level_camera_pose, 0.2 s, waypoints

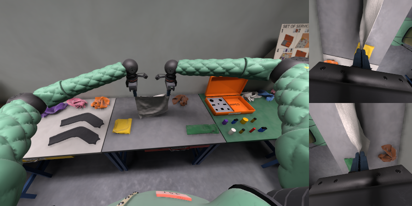R 102 486 590, -1 100 4, -8 -4 100, 2. L -137 473 569, 0 100 3, 8 3 -100, 2. Base. Head -5 44. Camera 1579, 0 70 71, 100 0 0
R525621397499600504492496600002 L466618392500600503508503400002 B500500500 E500500

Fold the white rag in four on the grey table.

R526626393499600507492493599000 L466622388500600506508506401000
